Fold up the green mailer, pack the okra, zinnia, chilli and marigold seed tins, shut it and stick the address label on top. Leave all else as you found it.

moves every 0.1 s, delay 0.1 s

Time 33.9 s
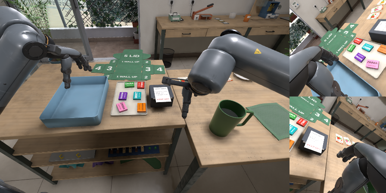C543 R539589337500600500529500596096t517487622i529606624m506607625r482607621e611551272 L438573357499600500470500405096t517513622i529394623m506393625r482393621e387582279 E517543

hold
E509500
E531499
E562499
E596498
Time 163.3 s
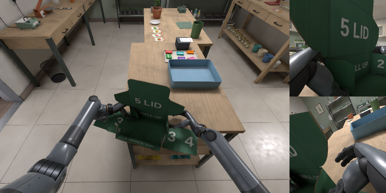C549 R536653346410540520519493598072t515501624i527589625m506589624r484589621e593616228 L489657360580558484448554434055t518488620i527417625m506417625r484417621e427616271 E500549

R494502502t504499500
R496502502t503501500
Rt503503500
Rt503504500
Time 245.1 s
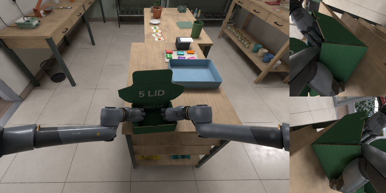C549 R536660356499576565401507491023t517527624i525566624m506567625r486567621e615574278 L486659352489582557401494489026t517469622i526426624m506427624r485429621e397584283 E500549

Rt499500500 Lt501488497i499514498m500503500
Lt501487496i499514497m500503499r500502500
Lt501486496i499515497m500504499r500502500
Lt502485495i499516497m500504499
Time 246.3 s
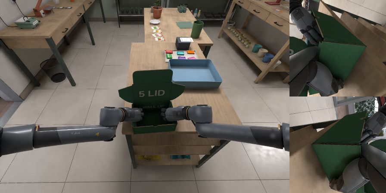C549 R536660356499576565401507491023t516527624i525566624m506567625r486567621e615574278 L485660352488582556401494488012t517463621i525434624m506434623r486436621e396584283 E500549

Lt504477490i499516495m500505499r500502500
Lt504476490i499516495m500505499r500502500
Lt504475489i499516495m500505499r500502500
Lt504474488i499515495r500502500
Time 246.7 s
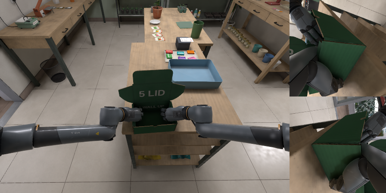C549 R536660356499576565401507491023t517527624i525566624m506567625r486567621e615574278 L485660352488582556401493488006t516461621i525439624m506438623r486438621e396584283 E500549

Lt505473488i499514495m500504499r500503500
L503501500t505473487i499513495m500504499
hold
L502501500501501499500t505476489i499512496m500503499r500504499
L500500500504501500500t504479490i499511496m500502499
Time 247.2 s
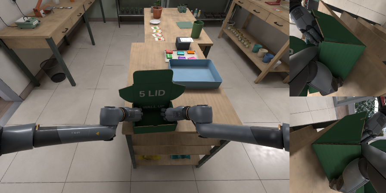C549 R536660356499576565401507490023t517527624i525566624m506567625r486567621e615574278 L485660352488582556401493488004t516461621i525440623m506440623r486440621e396584283 E500549

L499499500506501500500t502489496i500505498m500501500r500502499
L498498500506501500500t499500500i500500499m500501500r500499500
L497498500507501500500t499500500i500499500m500499500
L495498501508500501500t499501500i500499500m500499500r500498500
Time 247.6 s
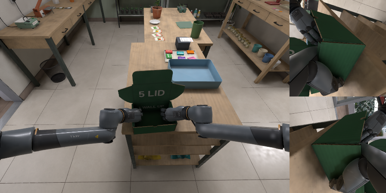C549 R536660356499576565401507490023t517527624i525566624m506567625r486567621e615575277 L484658352487578561401493488007t517462622i525439623m506439623r486439621e395587280 E500549

Rt500502499 L495500501506500501500t499501499i500499500m500498499r500497500
Lt500502500i500498500m500497500r500497500
Lt500503500i500498500m500496500r500497500
Rt499500500 Li500498500
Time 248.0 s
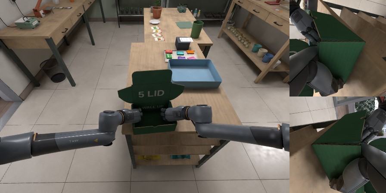C549 R536660356499576565401507491022t517528623i525566624m506567625r486567621e615575278 L483658352486575565401493487011t516463622i525436624m506436623r486436621e395588278 E500549

Lm500499500
L497504501m500502500
L497507501t500503500r500498500
L496510501t500505501m500500501
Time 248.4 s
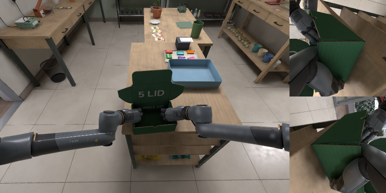C549 R536660356499576565401507491022t516528623i525566624m506567625r486567621e615575278 L483658352486575565401493487014t516465622i525435624m506435623r486435621e395588278 E500549

L495512501t500506502
L494513501i500499501m500498501
Rt500500501 L494514501t500503501
L494514502
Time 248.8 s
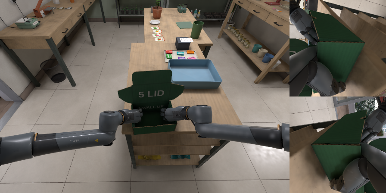C549 R536660356499576565401507491022t516528623i525566624m506567625r486567621e614575278 L484659352486576564401493487021t516471624i525434624m506434624r486433621e395589279 E500549

Rt501500500 L494514502
Rt501500500 L494514502
Lt501501500
L493514503
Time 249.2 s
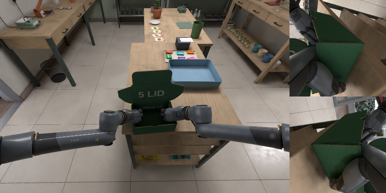C549 R536660356499576566401507491023t517527624i525566624m506567625r486567621e615575278 L484659352486577563401493487022t516472624i525434625m506434624r486433621e395588279 E500549

hold
L493515503
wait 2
R504503502500501501500t500501500i500497501m500496500r500496500 L495508501502500500500t500496500i500504500m500503500r500504500
R506497501497503500500t500505499i500499500m500498499r500494500 L497501499499499500500t500495499i500503499m500501500r501506500
